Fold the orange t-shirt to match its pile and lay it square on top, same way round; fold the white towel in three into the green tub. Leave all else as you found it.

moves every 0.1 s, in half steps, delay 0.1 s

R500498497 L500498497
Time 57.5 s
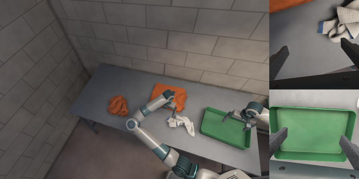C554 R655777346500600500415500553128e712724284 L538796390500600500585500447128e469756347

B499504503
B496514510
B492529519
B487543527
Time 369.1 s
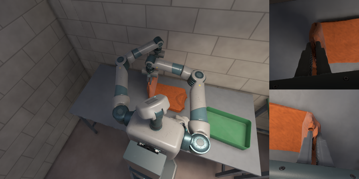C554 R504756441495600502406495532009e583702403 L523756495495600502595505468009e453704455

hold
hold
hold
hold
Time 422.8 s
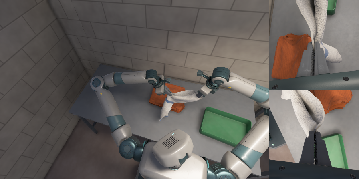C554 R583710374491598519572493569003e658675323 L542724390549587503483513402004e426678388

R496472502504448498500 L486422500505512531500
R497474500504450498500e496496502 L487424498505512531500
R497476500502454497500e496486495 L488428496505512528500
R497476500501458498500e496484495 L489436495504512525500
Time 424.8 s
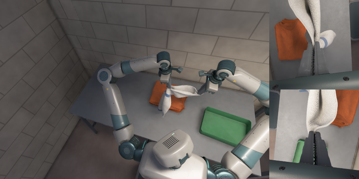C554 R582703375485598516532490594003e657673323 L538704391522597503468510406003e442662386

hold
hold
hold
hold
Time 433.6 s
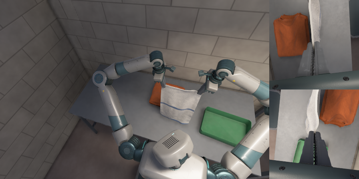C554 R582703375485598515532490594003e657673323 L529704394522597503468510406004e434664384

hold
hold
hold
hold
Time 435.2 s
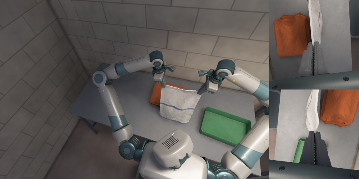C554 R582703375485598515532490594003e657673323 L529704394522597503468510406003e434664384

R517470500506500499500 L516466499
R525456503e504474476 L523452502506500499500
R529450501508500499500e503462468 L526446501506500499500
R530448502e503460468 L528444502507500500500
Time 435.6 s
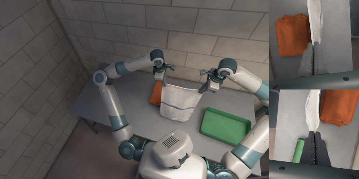C554 R585699376486597517533488594003e657670320 L532699394523597505468512406003e437662384

R526450501508498499500 L526446501508500499500
R519464501 L519460501
R512478501
hold
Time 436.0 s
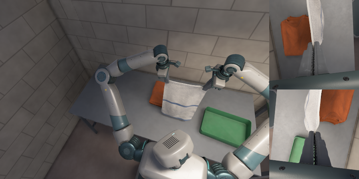C554 R589693377486597520532485594003e658666317 L535692395523597508468515406003e441658383

hold
L500496497
hold
hold
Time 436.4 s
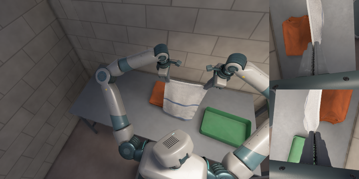C554 R589692377486597520532485594003e658666317 L535692395523597508468515406003e441657383

hold
R498498496
hold
hold
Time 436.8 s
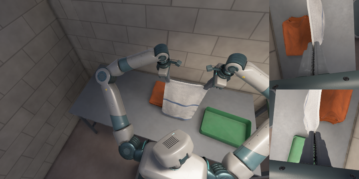C554 R589692377486597521532485594003e658666316 L536692395523597508468515406003e441657383

B500502500
B501507500
B502515500
B503525500
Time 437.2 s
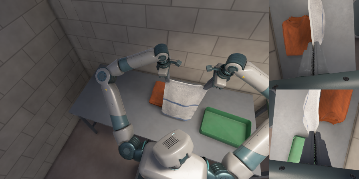C554 R588692377486597521532485594003e655666318 L534692396523597508468515406003e439657384

B503533500
B504541500
B505548500
B506555499
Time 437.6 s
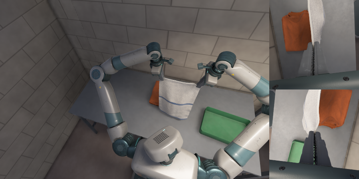C554 R575692383486597521532485594003e641666325 L521692402523597508468515406003e424657391

B506560499
B507564500
B507568500
B508572500
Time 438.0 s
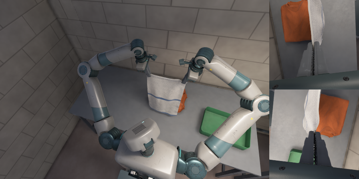C554 R552692394486597521532485594003e618666335 L499692412523597508468515406003e401657402

B508575500
B508576500
B508575500
B508574500
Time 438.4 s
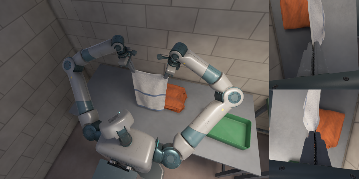C554 R524692407486597520532485594003e589666348 L471692425523597508468515406003e373657415

B508572500
R502498497 B507570499
B507566499
B506561500
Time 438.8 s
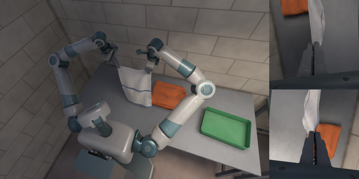C554 R498692420486597520532485593003e563666360 L444692438523597508468515407003e347657427

B506555500
B505549500
B505542500
B504535500
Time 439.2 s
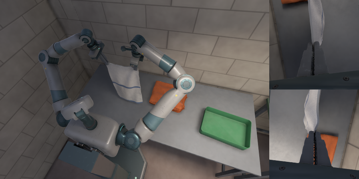C554 R475692430486597520532485593003e545666369 L422692448523597508468515406003e328657436

B503527500
B502518500
B501509500
hold
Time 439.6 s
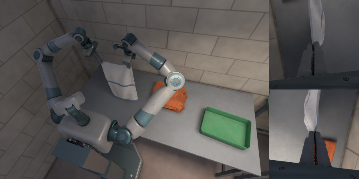C554 R468692434486597520532485594003e537666373 L415692452523597508468515406003e321657440

hold
hold
hold
hold
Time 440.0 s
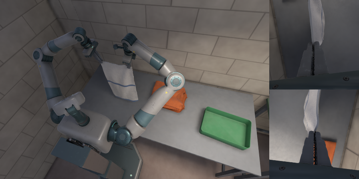C554 R469692433486597521532485593003e537666373 L416692451523597508468515407003e321657440

hold
hold
hold
hold
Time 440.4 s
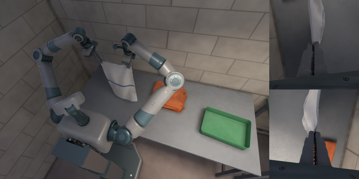C554 R468692434486597520532485593003e537666373 L415692452523597508468515407003e321657440

hold
R502498504 L502498504
R504498512 L504498512
R509500526503500500500 L507500525503500500500
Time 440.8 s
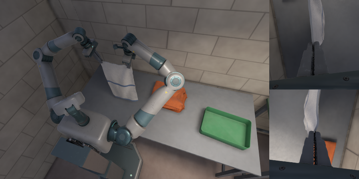C554 R469692434486597521532485593003e537666373 L416692452523597508468515407003e321657440

R512500538504500498500 L511500537504500498500
R516502550507500497500 L516502550506500499500
R519502560 L520504558507500497500
R520502565508500496500 L521504564507498497500
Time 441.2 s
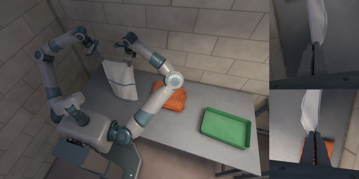C554 R471693441487597522532483593003e536667376 L418692459524597509468517407003e324659442

R523504568508500496500 L522504567508498499500e525510513
R523504568508500496500 L521504568508498499500e526508511
R523506568508500496500 L522506567508500499500e528508512
R523506568508498496500 L522506567508500499500e530512513
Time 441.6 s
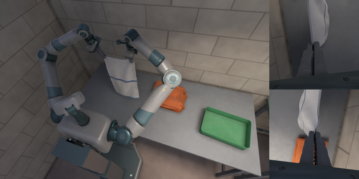C554 R475693452488596525532479593003e533668379 L421693470524596513469520407003e327660444

R523506568508498499500 L523508568508500496500e531512515
R525508569508500499500 L523508568508500496500
R523508568508500499500 L523508568508500496500
R523510568508500496500 L522510567508500499500
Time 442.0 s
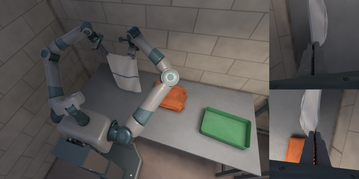C554 R478695462489595529531476592003e531670383 L425695480526595516469524408003e332662445

R523510568508500496500 L521510568508500499500
R523512568508500496500 L522512567508500499500
R523514568508500496500 L523514568510500497500
R523516568510500497500 L523516568510500497500
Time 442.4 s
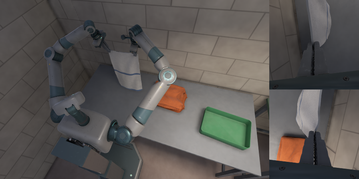C554 R482697473491594532530472591003e528672387 L428697491526595519469527409003e337664448

R523516565 L522516567510500497500e537516514
R519514560508500499500 L521516561e536514511
R519512553507502497500 L518514554507498497500
R515510542507502497500 L515510542
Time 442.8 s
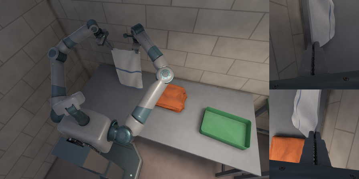C554 R485699482491593534530469590003e525674391 L431700500527594522469530410003e341666449

R511508530 L511506530506500499500
R506504516504500498500
L503500507
hold
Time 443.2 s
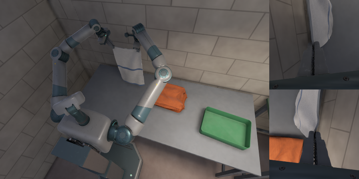C554 R487701487493593536530467590003e524674392 L433701505528593524470532410003e343667450

hold
R500498497
hold
hold
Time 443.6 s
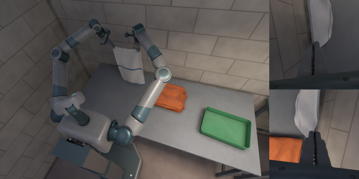C554 R487701487493593537530467589003e524675392 L433701505528593525470533411003e344667450

hold
hold
L497498498
hold
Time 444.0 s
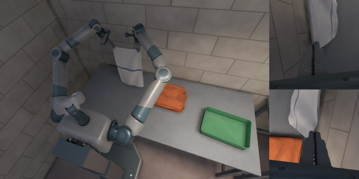C554 R487701487493593537530467589003e524675392 L433701505528593524470533411003e344667450

hold
hold
hold
hold
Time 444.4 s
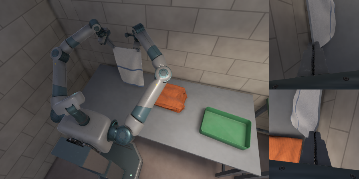C554 R487701487493593537530467589003e524675392 L433701506528593524470533411003e343667450

hold
hold
hold
hold
